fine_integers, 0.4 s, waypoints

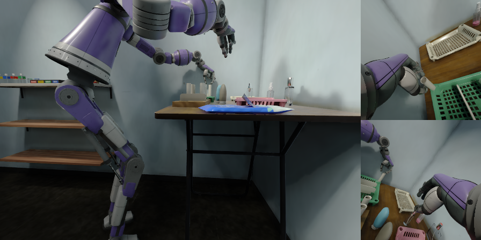R 517 -232 1001, 50 29 -82, 71 41 58, 24, tips 15 27 125, 23 66 125, 6 67 126, -10 40 66. L 714 201 893, -1 -3 -100, -95 31 0, 28, tips 15 -24 125, 24 -68 126, 6 -67 125, -10 -42 60. Base. Camera -24 -887 806, 41 90 -16, 91 -41 0
51740,-23217,100096,13642,23716,7531,2438,1471,2700,12473,2344,6613,12545,586,6663,12588,-986,4030,6604,71446,20063,89314,18303,-25162,270,2806,1521,-2437,12471,2375,-6779,12557,625,-6707,12529,-997,-4228,6036,0,0,0

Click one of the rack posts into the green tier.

51710,-23177,100083,13646,23717,7524,2448,1472,2670,12476,2341,6605,12542,584,6670,12586,-984,4031,6614,70507,20434,87881,18281,-25151,275,2617,1520,-2591,12472,2364,-6764,12548,622,-6729,12527,-997,-4122,6488,4,-3,-2
